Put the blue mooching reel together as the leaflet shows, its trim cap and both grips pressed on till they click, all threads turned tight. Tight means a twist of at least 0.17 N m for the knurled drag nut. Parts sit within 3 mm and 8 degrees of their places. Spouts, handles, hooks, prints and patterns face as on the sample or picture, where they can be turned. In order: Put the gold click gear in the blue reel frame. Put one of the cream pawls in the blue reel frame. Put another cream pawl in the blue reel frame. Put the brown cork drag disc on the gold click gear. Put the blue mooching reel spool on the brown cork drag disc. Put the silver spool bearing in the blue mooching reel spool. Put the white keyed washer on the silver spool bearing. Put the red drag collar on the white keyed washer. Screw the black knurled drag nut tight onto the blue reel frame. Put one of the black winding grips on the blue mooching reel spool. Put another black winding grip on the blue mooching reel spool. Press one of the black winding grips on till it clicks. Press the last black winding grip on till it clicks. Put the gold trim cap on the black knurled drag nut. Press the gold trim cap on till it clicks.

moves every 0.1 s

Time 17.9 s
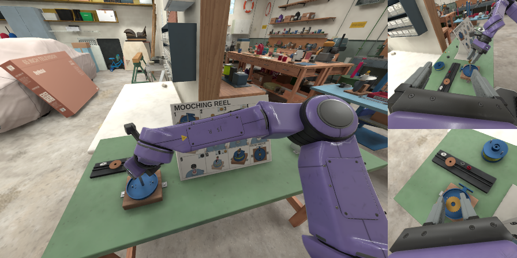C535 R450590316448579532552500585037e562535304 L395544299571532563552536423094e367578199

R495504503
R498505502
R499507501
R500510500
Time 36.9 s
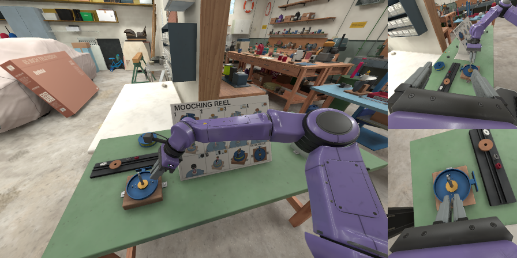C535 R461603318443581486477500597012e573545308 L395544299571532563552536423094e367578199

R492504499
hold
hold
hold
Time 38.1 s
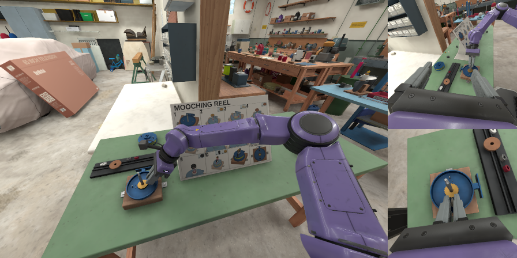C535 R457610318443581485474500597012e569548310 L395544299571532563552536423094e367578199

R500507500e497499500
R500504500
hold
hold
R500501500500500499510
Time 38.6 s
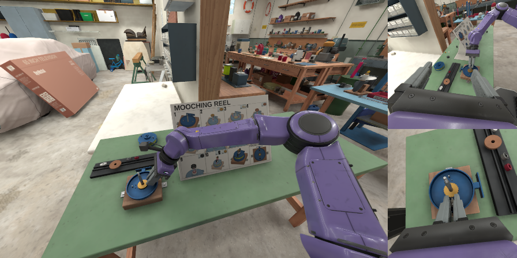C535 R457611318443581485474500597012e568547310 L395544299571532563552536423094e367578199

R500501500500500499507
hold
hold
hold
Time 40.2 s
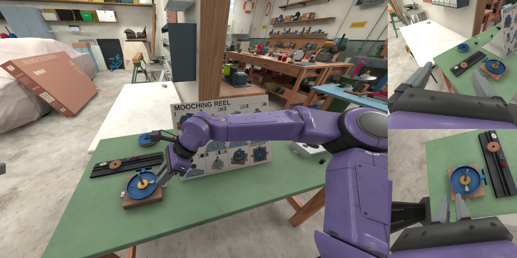C535 R473592307443581485475500597019e585541301 L374560302526544586589524461094e370587191

R541476464 L453536503490459495500
R534481470 L453537502490459493500
R525486478e525501481 L453537501491459492500
R517491485 L454537501492460491500
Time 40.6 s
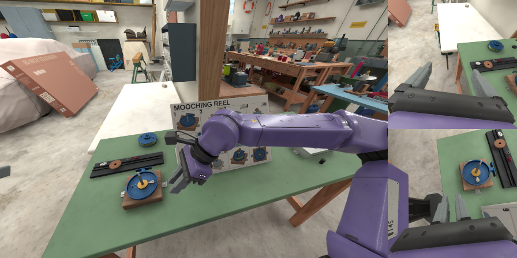C535 R484586297443581485475500597019e598542293 L360571303492552585599514500094e372589187

R510495491 L454537500493460490500
R505497496 L457535500495462490500
L461532499496465491500
L469526499497471493500
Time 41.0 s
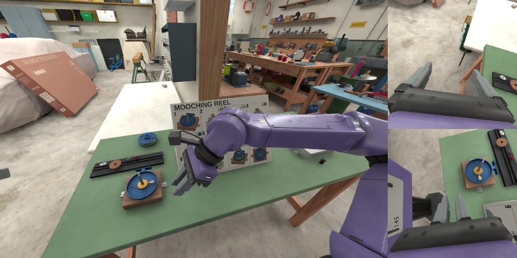C535 R487584295443581485475500597019e601542291 L345583303463560571590504543094e371587189

L477520498498478495500
L485513499499485496500
L491508499499491498500
R500500499 L496504500500495499500
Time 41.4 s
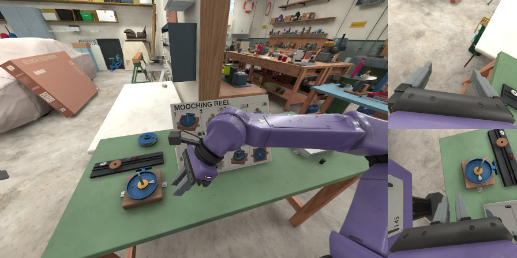C535 R487584295444581485474500597019e601541291 L338589302452564560578500562094e370585191

hold
hold
R500500500
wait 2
B504500495
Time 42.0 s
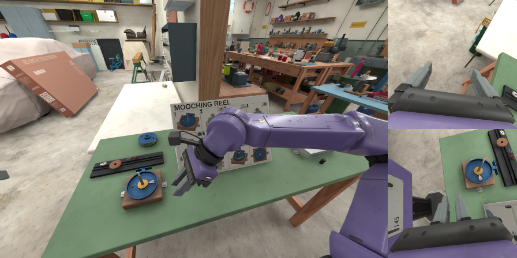C535 R487584295444581485474500597019e601541291 L338589302451564560577500563094e369584191

B516500481
B533499462
L500502506 B546498446
R501502507 B552497441
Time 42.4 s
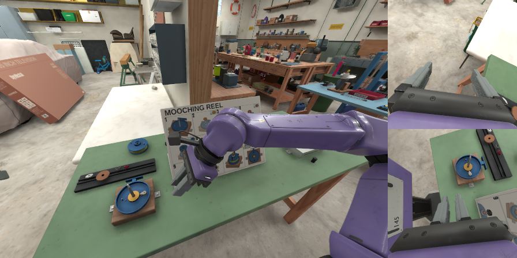C534 R487584295444581485475500597019e602542293 L338589303451563560578500563094e368585199

L501501504499500500500 B549498445
R502499498 B538498458
B521499476
B506500489
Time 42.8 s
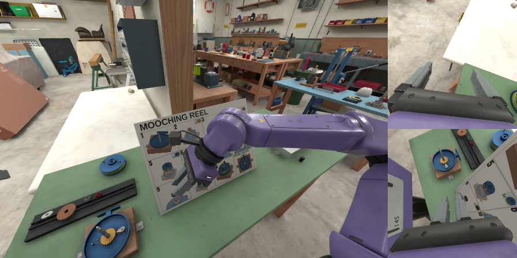C535 R487584294444581484474501597019e601541289 L338589302451564559578501563094e369584190

L499498494 B499500489
R499499497 L499498495 B499500475
R500500501 L501499501 B500500459
B500500447
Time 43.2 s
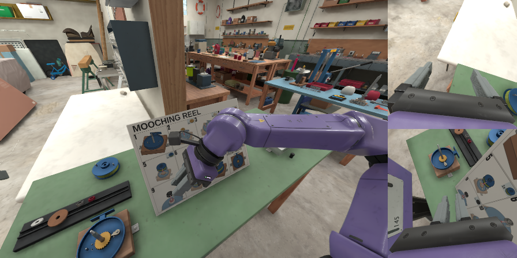C535 R487584295444581485474500597019e601542291 L338589302452564560578500563094e370584192

R502501501 B500500438
L501499499 B500500430
L501499499 B500500424
L501500501 B500500420
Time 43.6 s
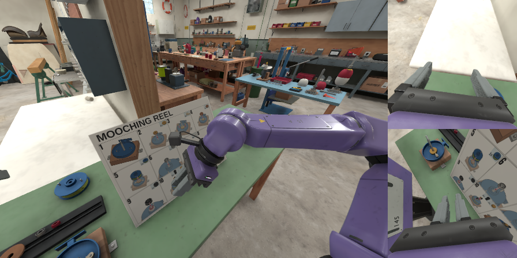C535 R487584295444581485474500597019e601542291 L338589303451564560578500563094e369584192

R501500501 B500500420
B500500421
B500500425
B500500430
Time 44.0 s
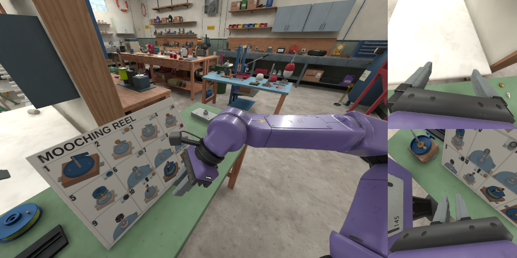C535 R487584295443581485474500597019e601542291 L338589303451564559578500563094e369584192

B500500439
R499500500 B500500449
L499500499 B500500462
B500500474
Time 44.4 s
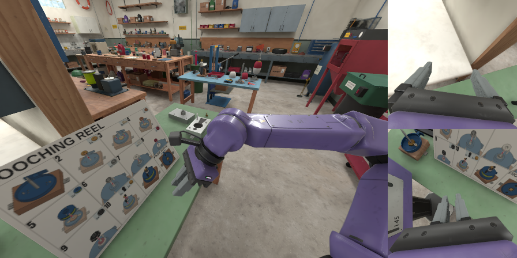C535 R487584295443581485474500597019e601542291 L338589303451564559578500563094e369584192

L499500498 B500500488
R499500500 L499500498
L499500498
hold
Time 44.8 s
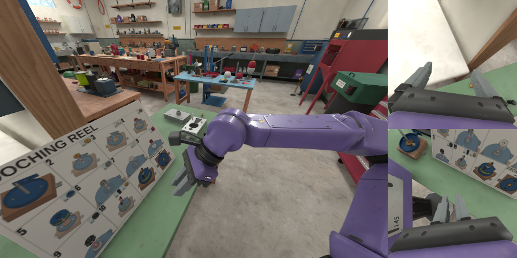C535 R487584295443581485474500597019e601542291 L338589302451564559577500563094e369584191

hold
hold
L505502502497498498460
L510505504494496495460
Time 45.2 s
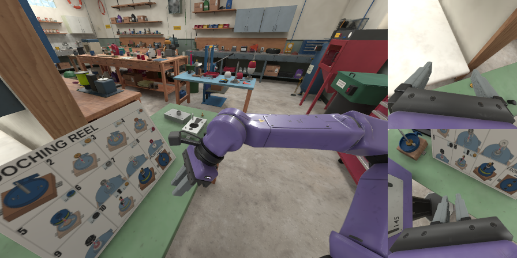C535 R487584295444581485474500597019e601542291 L338589302452566558577500564079e369584192

L519508508489492490460
L526512510485490485486
L536515514480486480500
L543518516478484476500
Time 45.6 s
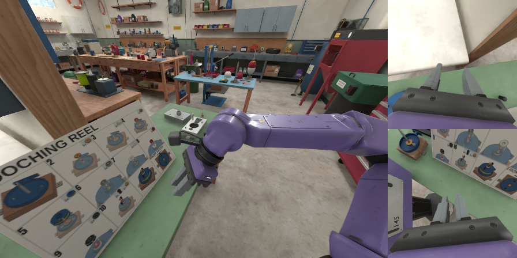C535 R487584295444581485474500597019e601542291 L348594306459583538568500574050e366576203

L549518519477482472500
L550518519478482471500
L547517518481483472500
L541518515485486475500
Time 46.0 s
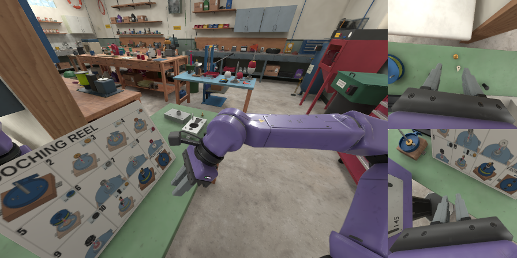C535 R487584295444581485475500597019e601542291 L365600312486599508550500586050e367564224

L529518511490490481500
L518517507494494488500
L508513503
L503508501
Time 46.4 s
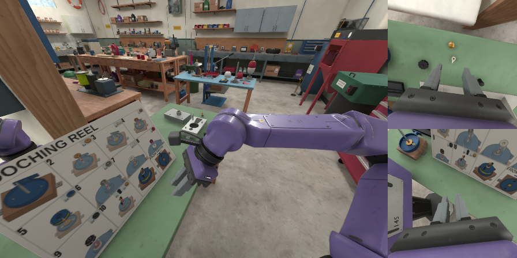C535 R487584295444581485474500597019e601542291 L371606315500600500544501590050e369564232

hold
hold
hold
L498506500500502500474
L497513501500504500500
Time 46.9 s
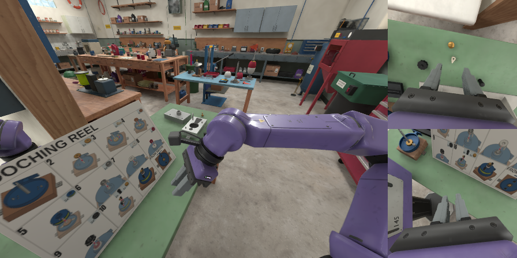C535 R487584295444581485474500597019e601542291 L371607315500600500544500590044e368564232

L496523502500507499500
L495528503500509499500
L495528503500508500500
L497523502500507500500
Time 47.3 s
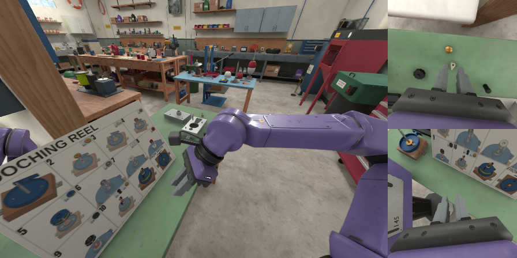C535 R487584295444581485474500597019e601542291 L370614316500600500551500586024e368567232

L498516501
L499511500
L500506500
L500504500
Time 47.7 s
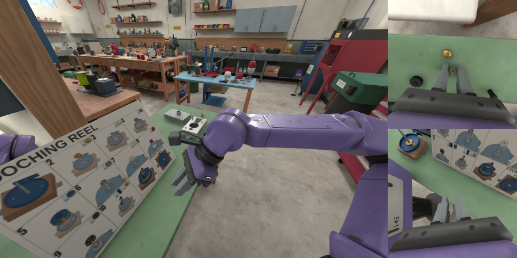C535 R487584295444581485474500597019e601542291 L369620316500600500555500583024e368568233

hold
hold
hold
L500500500500500500484
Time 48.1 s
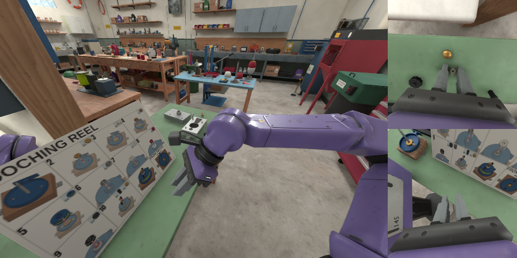C535 R487584295444581485474500597019e601542291 L369621316500600500555500583024e368568233

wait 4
L501499500500500500495
hold
hold
L500500500
hold
L500497500
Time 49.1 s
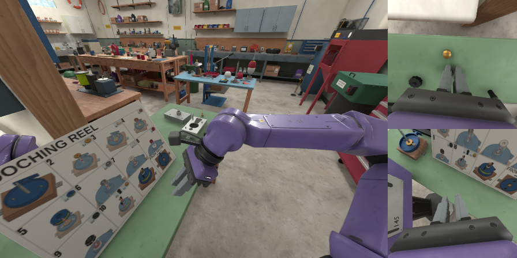C535 R487584295444581485474500597019e601542291 L369621316500600500555500583011e368568233

L500492500
L499483499
L498475497
L495468491
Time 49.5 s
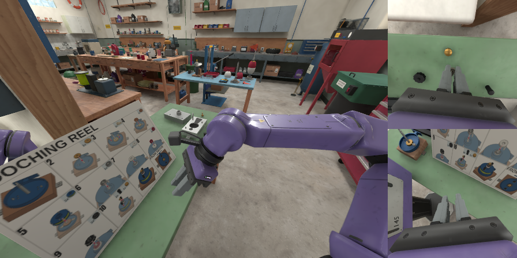C535 R487584295444581485474500597019e601542291 L369615316500600500555500583011e368567232

L490464482
L484463473
L481464467
L480468466
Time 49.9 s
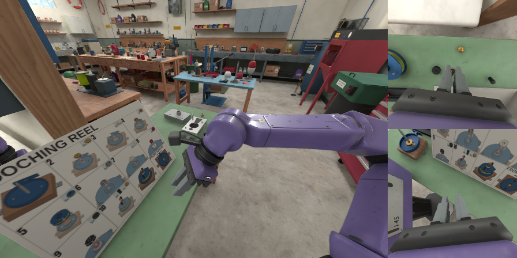C535 R487584295444581485474500597019e601542291 L363602307500600500555500583011e367564226

L482473468
L485479474
L488484480
L492489487
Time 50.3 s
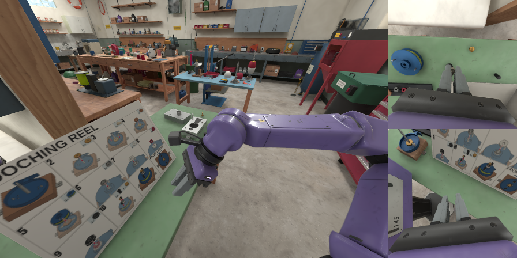C535 R487584295444581485474500597019e601542291 L358594298500600500555500583011e366564219

L495494492
L497497496
hold
hold
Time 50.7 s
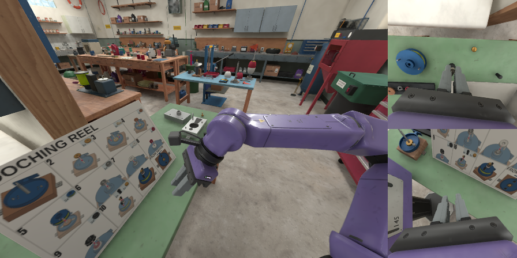C535 R487584295444581485474500597019e601542291 L357593296500600500555500583011e366564217

hold
hold
B496500507
B488500519
L500499498 B478499535
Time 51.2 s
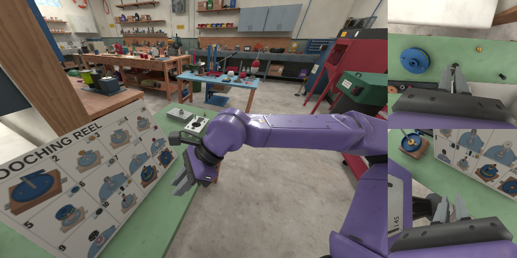C535 R487584295444581484474501597019e601541289 L357593296500600499555501583011e366564219

B469499548
R499499496 L499498495 B462498559
L500499497501500500500 B457497567
B453497575
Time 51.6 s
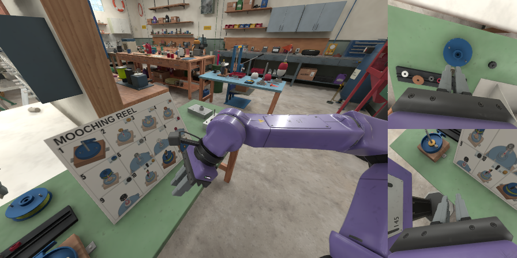C535 R487584295444581485474501597019e602541290 L357593296500600500555500583011e366564223

R500499499 L500500499 B450497576
R500499499 B449496578
B450496578
B453497573
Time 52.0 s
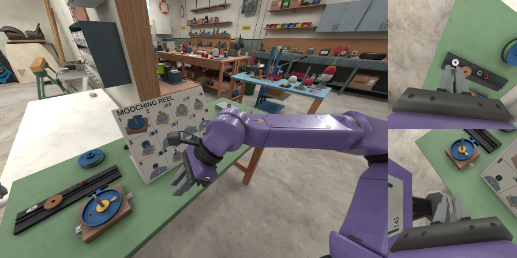C535 R486584295444581485474500597019e600541291 L357593296500600500555499583011e366565217

B458497563
B464498555
B472498544
R501500501 L501500502 B480499530
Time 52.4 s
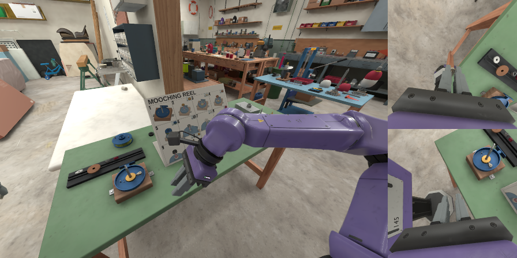C535 R486584295444581485474500597019e600541292 L357593296500600501555499583011e366565217

L501500503 B489499517
R502501503 L502500504
hold
R501501502
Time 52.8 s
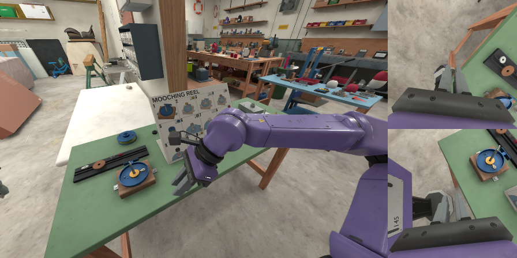C535 R487584295444581485474500597019e601542290 L357593296500600500555500583011e366564217

hold
hold
hold
hold
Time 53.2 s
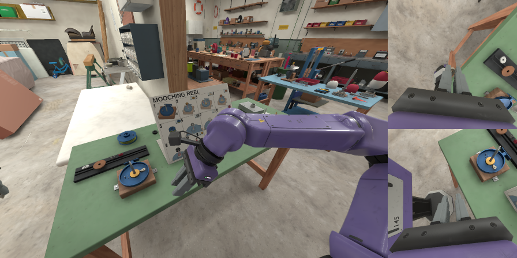C535 R487584295444581485474500597019e601542291 L357593296500600500555500583011e366564217

hold
L506501502500498500500 B500500500
L512501504500495500500
L522502508500491500500
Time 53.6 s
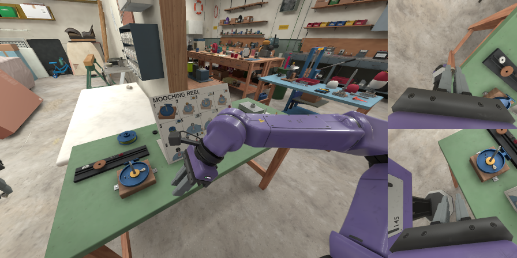C535 R487584295444581485474500597019e601542291 L360594297500600500552500585011e367564218

L530503511500487500500
L540505514500483500500
L547506517500480500500
L552506519500478500500
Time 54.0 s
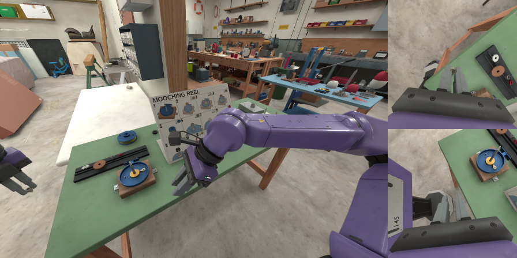C535 R487584295444581485474500597019e601542291 L373595302500600500533500594011e367564221

L553506520500477499500
L553506519500477499500
L553506519500477499500
L553506519500477500500
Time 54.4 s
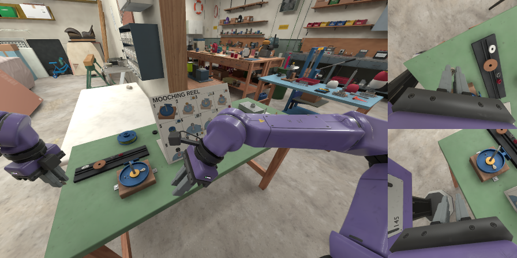C535 R487584295444581485474500597019e601542291 L390597308500600500510500600011e368562229

L553507520500477500500
L554507519500477500500
L554507519501477500500
L553507519501477499500e514504536
